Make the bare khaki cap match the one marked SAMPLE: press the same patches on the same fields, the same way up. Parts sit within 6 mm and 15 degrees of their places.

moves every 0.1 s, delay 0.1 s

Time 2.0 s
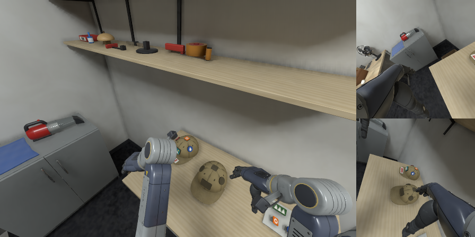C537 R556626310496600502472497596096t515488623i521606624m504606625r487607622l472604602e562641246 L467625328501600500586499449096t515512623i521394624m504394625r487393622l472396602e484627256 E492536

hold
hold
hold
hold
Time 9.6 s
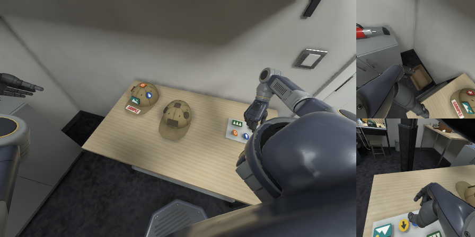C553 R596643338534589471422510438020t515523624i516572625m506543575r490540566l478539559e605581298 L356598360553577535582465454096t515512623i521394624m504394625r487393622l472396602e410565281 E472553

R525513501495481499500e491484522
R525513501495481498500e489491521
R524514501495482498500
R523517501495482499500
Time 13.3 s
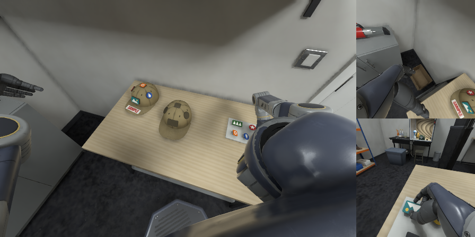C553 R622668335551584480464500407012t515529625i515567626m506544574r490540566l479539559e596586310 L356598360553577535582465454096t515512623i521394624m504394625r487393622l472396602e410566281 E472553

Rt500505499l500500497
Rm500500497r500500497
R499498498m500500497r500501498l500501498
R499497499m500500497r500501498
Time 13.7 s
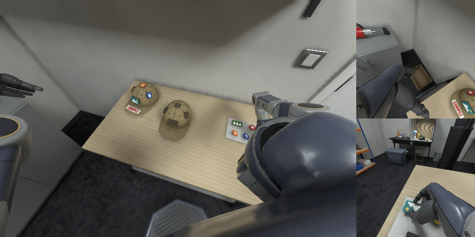C553 R623668335551584480465499406009t515530625i516564625m506544572r490540563l478539557e596586310 L356598360553577535582465454096t515512623i521394624m504394625r487393622l472396602e410566281 E472553

R500495499i500497499e500495503
R500491499
R500480499
R500473498
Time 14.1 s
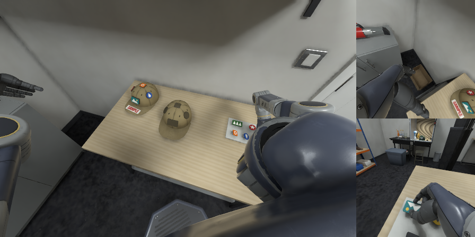C553 R622666335551584480465499406009t515531625i516565625m506544569r490541561l478540556e596584310 L356597360553577535582465454096t515512623i521394624m504394625r487393622l472396602e410566281 E472553

R500481498
hold
R499499499
hold
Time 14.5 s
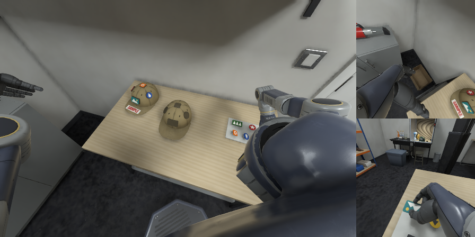C553 R623659335551584480465499406009t515530625i515565625m506544568r490541561l478540556e600579308 L356597360553577535582465454096t515512623i521394624m504394625r487393622l472396602e410566282 E472553

R498497499501500500500
R491486498504500499500
R481476496507500498500
R466474495510500496500e514479486
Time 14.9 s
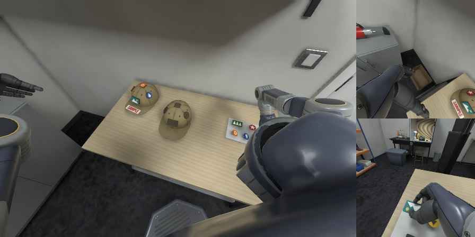C553 R622658335551584481465500406009t515530625i515565625m506544568r490541561l478540556e601577306 L356597360553577535582465454096t515512623i521394624m504394625r487393622l472396602e410565281 E472553

R454479496512499496500e510476490
R447485496512499496500e504480498 L500500498
R445490496512500496500e500487503
R445494496512500496500e496495508
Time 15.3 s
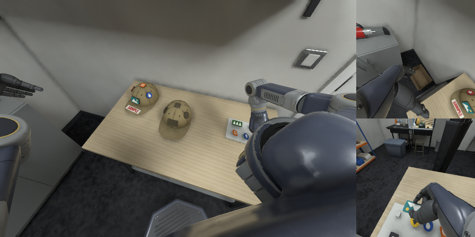C553 R603647335557582497467520408009t515530625i515565625m506544568r490541561l478540556e606568301 L356597360553577536582465454096t515512623i521394624m504394625r487393622l472396602e410566282 E472553

R445496496512500497500
R445497496512500497500
R445498497512500496500
R445500498512500496500
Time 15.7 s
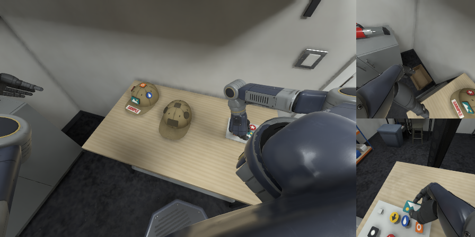C553 R579645334561578512469538413009t515530625i515565625m506544568r490541561l478540556e604568305 L356597360553577535582465454096t515512623i521394624m504394625r487393622l472396602e411566281 E472553

R445501498512500496500e475509530
R446502498512500496500e468509533
R446502498512499496500
R445503499513499496500
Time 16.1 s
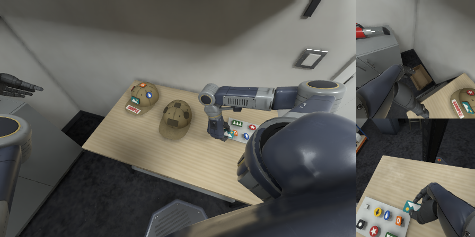C553 R556645335566570526472555421009t515530625i515565625m506544568r490541561l478540556e593572318 L356597360553577535582465454096t515512623i521394624m504394625r487393622l472396602e411566281 E472553

R445504500513500497500
R446505501512500496500
R447506501512499496500e441509524
R446507502512499496500
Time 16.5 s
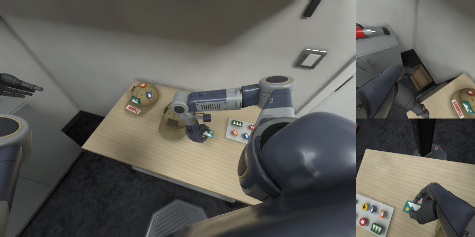C553 R535647336570561537476569431009t515530625i515565625m506544568r490541561l478540556e572578331 L356597360553577535582465454096t515512623i521394624m504394625r487393622l472396602e411566282 E472553

R447507504513499496500
R447508505513499497500
R448509507512499497500
R450511512512499496500e437505495
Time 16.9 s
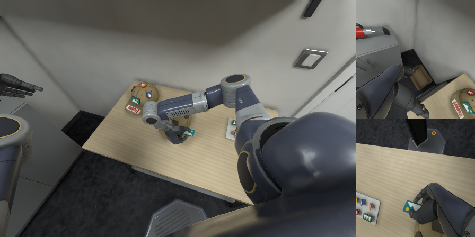C553 R509650338573547549483583447009t515530625i515565625m506544568r490541561l478540556e546582337 L356598360553577535582465454096t515512623i521394624m504394625r487393622l472396602e411566281 E472553

R454513516512499496500e440504490
R466513522511499497500e455503489
R481513524509499498500e471504490
R494508517e486502495
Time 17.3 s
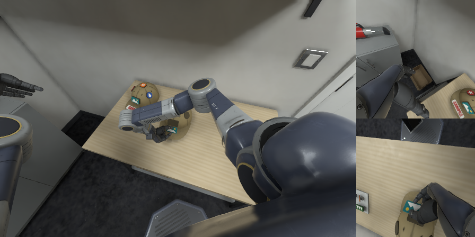C553 R489655346576533556489592462009t515531625i515565625m506544568r490541561l478540556e521584333 L357598360553577535582465454096t515512623i521394624m504394625r487393622l472396602e412566282 E472553

R500503506
hold
hold
hold
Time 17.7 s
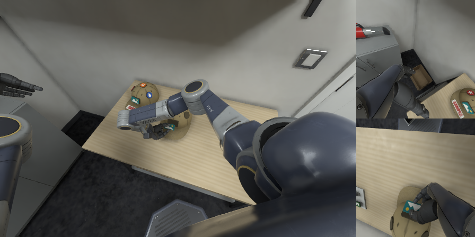C553 R487657350576530558490593466009t515531625i515565625m506544568r490541561l478540556e518584332 L356597360553577535582465454096t515512623i521394624m504394625r487393622l472396602e411566282 E472553

hold
R501499500501500500500
R502500501
R506502506
R511504513
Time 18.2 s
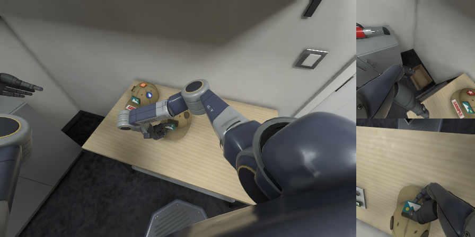C553 R487657351576529559490594467009t515531625i515565625m506544568r490541561l478540556e518584332 L356597360553577535581465454096t515512623i521394624m504394625r487393622l472396602e411566282 E472553

R510505514500501500500
R507504511
R505503508
R503502506
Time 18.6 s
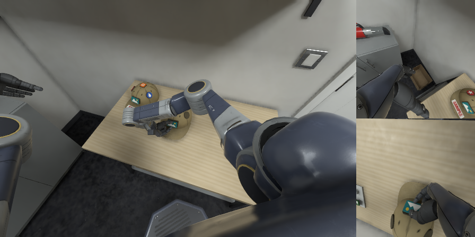C553 R491659356576529558490594467009t515531625i515565625m506544568r490541561l478540556e520585333 L356597360553577535581465454096t515512623i521394624m504394625r487393622l472396602e411566281 E472553

R502500503
hold
hold
R501500500
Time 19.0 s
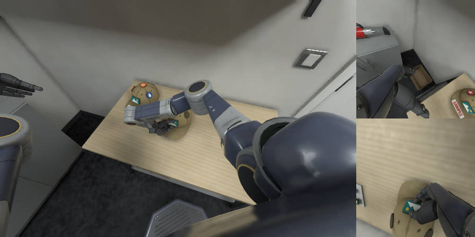C553 R492659358576529558490594467009t515530625i515564625m506544568r490541561l478540556e520585333 L356597360553577535581465454096t515512623i521394624m504394625r487393622l472396602e411566282 E472553

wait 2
R501499498
R500499496
R500498495
R499498494
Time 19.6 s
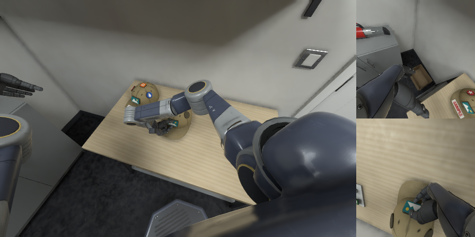C553 R491659358576529558490594467009t515530625i515565625m506544568r490541561l478540556e520585333 L356597360553577535581465454096t515512623i521394624m504394625r487393622l472396602e411566281 E472553

hold
hold
hold
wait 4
R503500500
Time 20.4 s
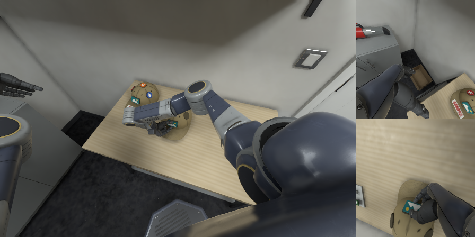C553 R491659356576529558490594467009t515531625i515565625m506544568r490541561l478540556e520585333 L356597360553577535581465454096t515512623i521394624m504394625r487393622l472396602e411566282 E472553

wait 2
R501499499
hold
Rl501500499
R501500498t500501499i500499500m500500501r500500501l501499500
R500500497t500497499i500502500m500499503r500500502l501499503
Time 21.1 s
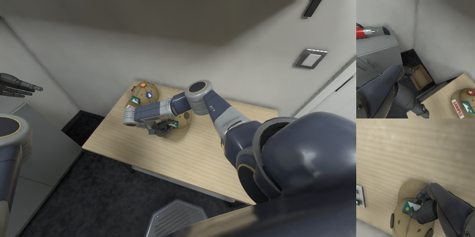C553 R491659356576529558490594467009t515531625i515565625m506544568r490541561l478540555e521585333 L356597360553577535581465454096t515512623i521394624m504394625r487393622l472396602e411566281 E472553

R499499495t500494500i500504500m500500506l500498503
R497496490t500493500i500505500r500500502
R489492482m500500502r500500502l500500502
R485488475500500501500t500498500m500500501
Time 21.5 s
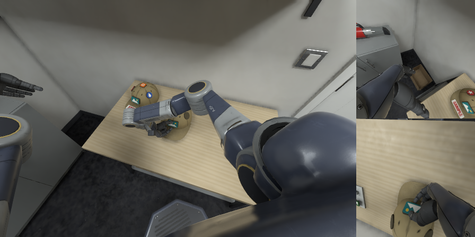C553 R491659355576529558490594467013t515527624i515567625m506543573r490541563l479539558e520585333 L356597360553577535581465454096t515512623i521394624m504394625r487393622l472396602e411566282 E472553

R497486473496498503500r500500502e504492504
R517485476491496505500
R537485485488495507500
R551486493485494508500
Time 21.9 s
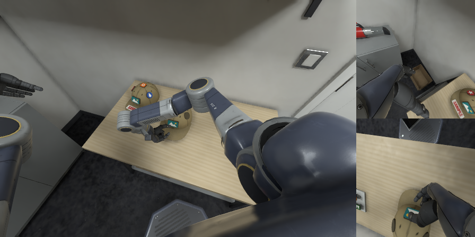C553 R490654344573536558487591460018t515524624i515570625m507543574r490541565l479539559e524583335 L357597360553577535581465454096t515512623i521394624m504394625r487393622l472396602e412566282 E472553

R557488498484494508500
R558489501484494508500e576489496
R557491504484494508500e573485489
R556492505484494508500
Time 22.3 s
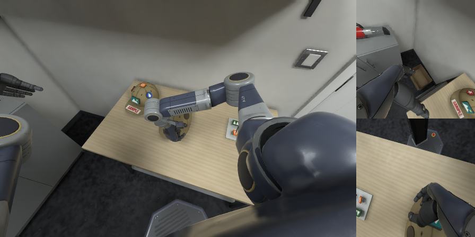C553 R511649342561558554481577440018t515524624i515570625m507543574r490541566l479539559e555579336 L356597360553577535581465454096t515512623i521394624m504394625r487393622l472396602e411566281 E472553

R556493505485493508500
R556494507485493508500
R556496508484494508500
R556498509484494508500
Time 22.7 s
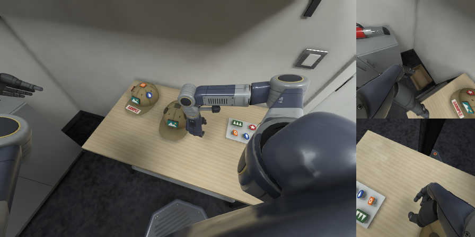C553 R532647344549574546479561424018t515524624i515570625m507543574r490541566l479539559e584574325 L356597360553577535581465454096t515512623i521394624m504394625r487393622l472396602e411566281 E472553

R556500509485493509500e530492472
R555501510485493509500
R554505510485493508500
R552510510485492508500
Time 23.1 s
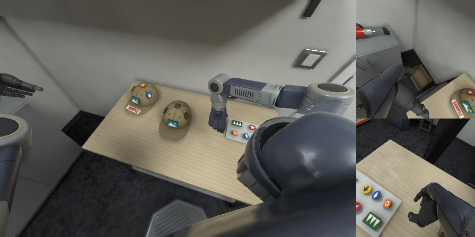C553 R559648348532590528481536409018t515524624i515570625m507543574r490541566l479539559e599571312 L356597360553577535582465454096t515512623i521394624m504394625r487393622l472396602e411566282 E472553

R542515508486493507500
R529518506489495505500e492509508
R514513503494497503500e493506507
R505504501e496501505
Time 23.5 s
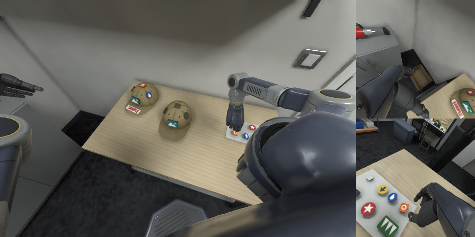C553 R576653351521597513486516402018t515524624i515570625m507543574r490541566l479539559e599574310 L356597360553577535582465454096t515512623i521394624m504394625r487393622l472396602e410566281 E472553

R500500499
hold
hold
R500499499
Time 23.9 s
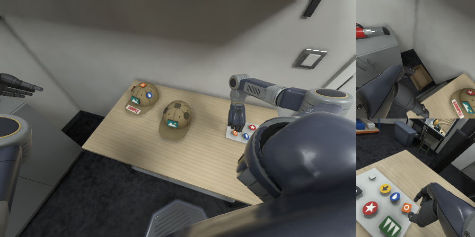C553 R578655352519598510488512402018t515524624i515570625m507543574r490541566l479539559e599574311 L356597360553577535582465454096t515512623i521394624m504394625r487393622l472396602e411566282 E472553

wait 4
R499499498
R498499498
hold
hold
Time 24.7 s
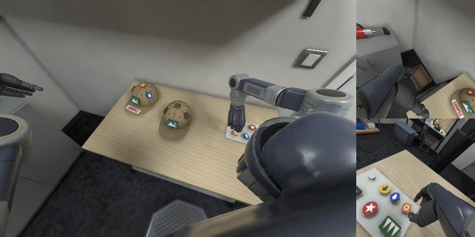C553 R578655351519598510488513402018t515524624i515570625m507543574r490541566l479539559e599574311 L356597360553577535582465454096t515512623i521394624m504394625r487393622l472396602e411566281 E472553

hold
R505511496501499500500t500504500i499496500
R510523494501498500500
R509525494501498500500i500496500
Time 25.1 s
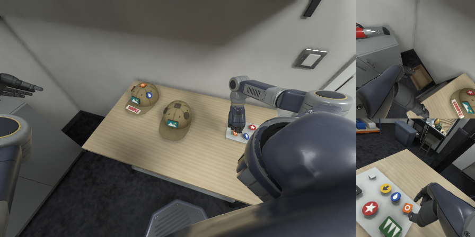C553 R580659351519598511489513402016t515526624i515569625m507543574r490541566l479539559e599575310 L356597360553577535582465454096t515512623i521394624m504394625r487393622l472396602e411566281 E472553

R505519496501498500500t500503500i501497500m500500499
R500514498t500501500i500499500m499500500
R497510500t500503499i500497499m500500499r500500499l500500499
R497505500t500499500i499500500m500500501r500499500l500500501
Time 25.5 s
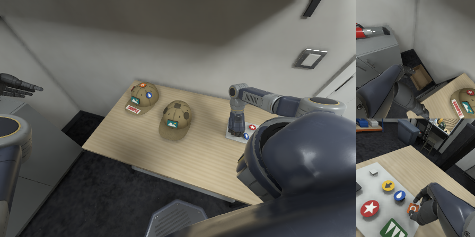C553 R581666350518598512491514401011t515529624i515565625m506543574r490541566l479539559e598580309 L356597360553577535582465454096t515512623i521394624m504394625r487393622l472396602e411566281 E472553

Rl500500501
Rr500500501
Rt500503500i501497500m500500498r500501499l500500498
Ri501497499m500500497r500500497
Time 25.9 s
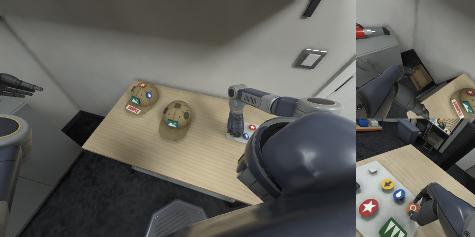C553 R581668350518598512491514401011t515528624i515566625m506543575r490540566l479539560e598581310 L356597360553577535582465454096t515512623i521394624m504394625r487393622l472396602e411566282 E472553

Ri501496499m500500497l501500497
R500499499500500501500t500503499m500500497r500500497l501500497
Rm500500497
Rl500501498
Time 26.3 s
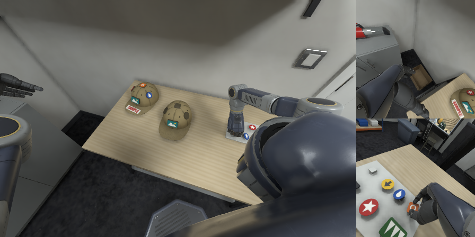C553 R581668350518598512491514401007t516531624i516562624m507543571r491540562l479539556e598581310 L356597360553577535582465454096t515512623i521394624m504394625r487393622l472396602e411566281 E472553

Rm500501498r499501499
hold
R500499498
R500498498
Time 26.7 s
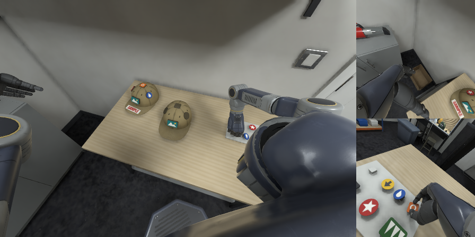C553 R581668350517598512491514401007t516532623i516562625m507544568r490541561l479540555e598581309 L356597360553577535582465454096t515512623i521394624m504394625r487393622l472396602e411566281 E472553

hold
R500498499501501500500
R501495499
R501491498
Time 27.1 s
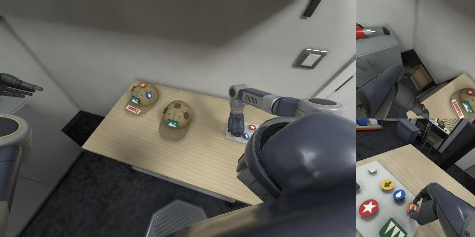C553 R581668350517598512490514401007t516532623i516563625m507544568r490541561l479540555e598581309 L356597360553577535582465454096t515512623i521394624m504394625r487393622l472396602e411566281 E472553

R501481498e503487502
R501474498
R500481498
hold
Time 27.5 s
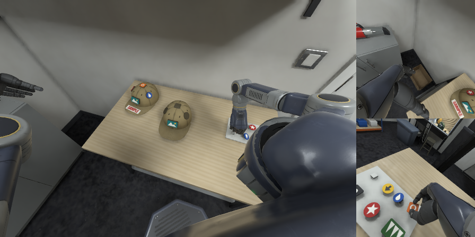C553 R581659350518598513490515402007t516532623i516563625m507544568r490541561l479540555e600576308 L356597360553577535582465454096t515512623i521394624m504394625r487393622l472396602e411566281 E472553

R500499499
hold
hold
hold
R494488500500495498500
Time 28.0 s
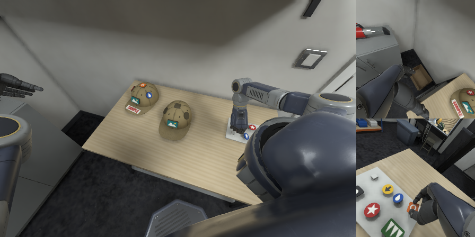C553 R581659350517598513490514402007t516532623i516563625m507544568r490541561l479540555e601575308 L356597360553577535582465454096t515512623i521394624m504394625r487393622l472396602e411566281 E472553

R487478503501490496500
R477474506502486494500
R469475508502485493500
R464477510502484493500
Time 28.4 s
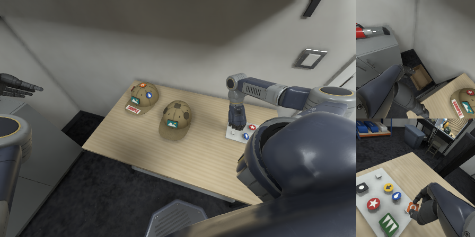C553 R576652352521596516504516401007t516532623i516563625m507544568r490541561l479540555e599571311 L356597360553577535582465454096t515512623i521394624m504394625r487393622l472396602e410566282 E472553

R463480511502484494500e475487527
R463482511502484494500e472488527
R462484511502484493500e465484529
R461485511502484493500e461481529
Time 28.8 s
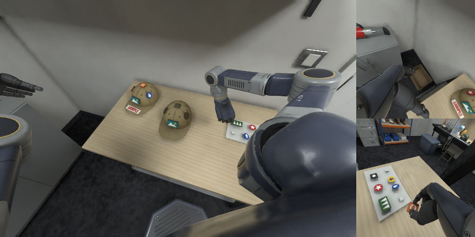C553 R561642357525594525529517406007t516532623i516563625m507544568r490541561l479540555e589565322 L356597360553577535582465454096t515512623i521394624m504394625r487393622l472396602e411565281 E472553

R461486511502484494500e460486525
R461488511502484494500e460491521
R462488512502484494500e455483519
R462490511502484493500e454486516
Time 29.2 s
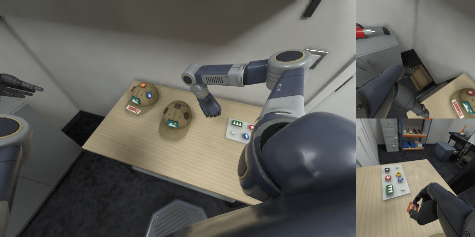C553 R546638362527591532550516415007t516532623i516563625m507544568r490541561l479540555e573559333 L356598360553577535582465454096t515512623i521394624m504394625r487393622l472396602e411566281 E472553

R461490511503484493500e454495513
R460492512503484494500e455499510
R461493512502484494500
R461495512502484494500
